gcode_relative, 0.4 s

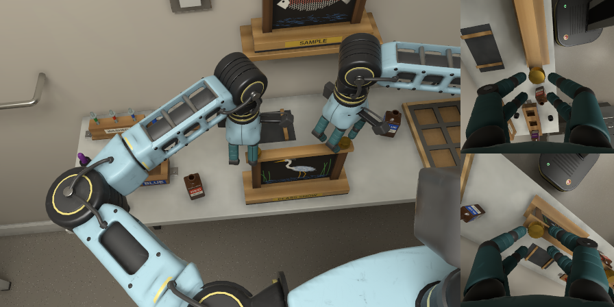R 447 -24 186, 0 -1 -100, -57 83 -1, 32, tips 18 -24 131, 19 24 131, -19 24 131, -19 -24 131. L 438 173 187, 0 0 -100, -98 19 0, 32, tips 18 24 132, 19 -24 131, -19 -24 131, -19 24 131. Base. Camera 11 199 894, 51 1 -86, -10 -99 -7

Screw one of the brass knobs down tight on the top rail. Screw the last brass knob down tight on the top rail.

T1 G91 G1 X-14.9 Y5.4 Z-0.8 A0.0 B0.1 C49.9 S31.7
T2 G91 G1 X-14.1 Y-7.5 Z-0.1 A0.0 B-0.1 C50.0 S32.1
